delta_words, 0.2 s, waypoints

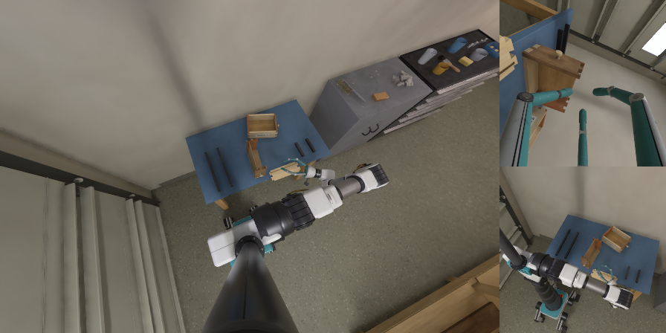R 216 1027 395, -98 0 22, 3 -99 13, 45, tips 0 -29 200, 25 15 199, -25 14 199. Base. Camera 1223, -1 93 36, 100 1 0

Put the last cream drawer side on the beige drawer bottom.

R right 39 down 77 near 27 tipaway 3 cw 25 tipleft 3i500500500 B500500500
